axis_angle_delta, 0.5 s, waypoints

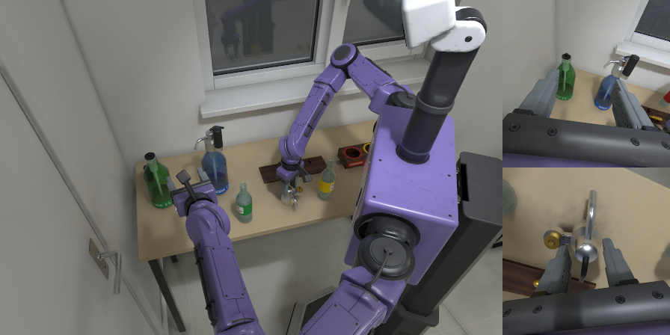R 359 -215 77, 0 0 -100, 43 90 0, 44. L 557 119 404, 66 -70 -26, -73 -69 0, 70. Base. Camera 176 632 1075, 25 -65 -72, -94 -35 -2

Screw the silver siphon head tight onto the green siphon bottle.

right position: 0.0 0.0 -1.5; rotation: 0.58 -0.80 -0.14 0.2
left position: 0.0 0.0 0.0; rotation: -0.17 0.97 0.16 0.2
base: 0.0 0.0 0.0
